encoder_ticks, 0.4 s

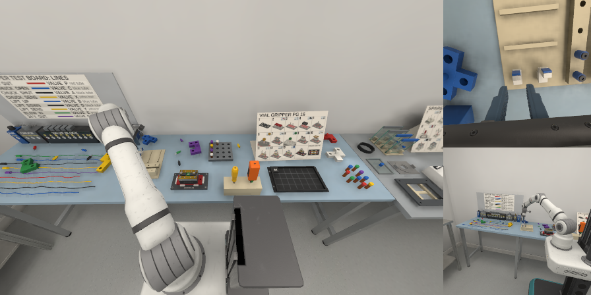R joints 56 58 61 0 61 119, 453 -582 83, 0 0 -100, -8 100 0, 28. Torso joints 525. Base. Head -90 46. Camera -77 70 737, 0 -70 -72, -100 0 0
2684,2713,2738,2045,2740,3407,28,525,0,0,2048,1024,2570

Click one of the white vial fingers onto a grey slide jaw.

2683,2759,2739,2045,2692,3409,28,525,0,0,2048,1025,2570
